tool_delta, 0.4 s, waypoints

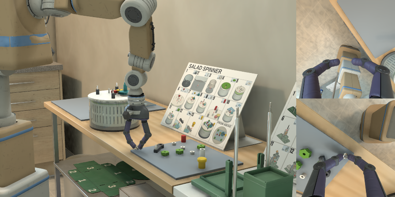R -43 470 1447, 0 100 0, -89 0 47, 9, tips 0 -14 146, 0 12 146. L -516 249 2057, -2 100 -1, 99 2 -12, 26, tips 0 22 130, 0 -21 130. Base. Camera 500, 0 21 98, 100 1 0

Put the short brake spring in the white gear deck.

R500500475500500500491t500506498i500491497 L500500500500500500501t500501499i500500500 B500500500
